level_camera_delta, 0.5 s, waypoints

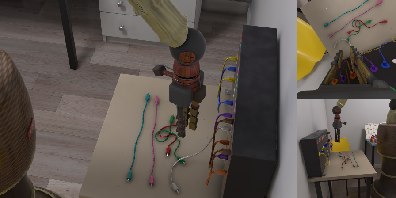R 91 936 779, 3 100 -1, 54 -1 84, 26. Camera 1878, -1 73 69, 100 1 0

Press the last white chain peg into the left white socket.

R475609436501572501500
